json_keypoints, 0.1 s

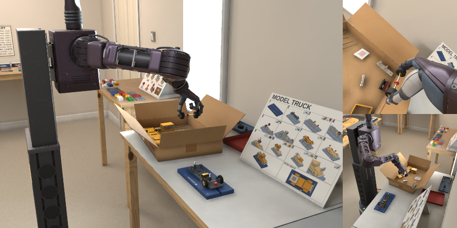R 459 -136 181, -6 9 -99, 100 -4 -6, 75, tips 12 -3 104, 20 85 105, 5 84 105, -8 34 54, -18 33 49. Base. Camera -168 -1348 575, 40 87 -28, 91 -42 -1
{"arm": {"points": [466.3, -147.2, 300.3, 411.7, -134.4, 184.1, 506.4, -138.4, 178.0], "thumb": [12.4, -3.0, 104.4], "index": [20.0, 85.3, 105.1], "middle": [5.1, 83.9, 105.1], "ring": [-8.2, 33.8, 53.8], "little": [-17.5, 33.4, 48.6]}, "base": [0.0, 0.0, 0.000]}

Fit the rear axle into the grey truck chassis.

{"arm": {"points": [450.0, -198.6, 302.0, 394.3, -190.0, 186.6, 485.7, -192.7, 178.7], "thumb": [12.7, -1.2, 104.6], "index": [20.6, 85.5, 105.8], "middle": [5.2, 82.7, 105.2], "ring": [-8.2, 33.8, 53.6], "little": [-18.1, 32.7, 49.2]}}
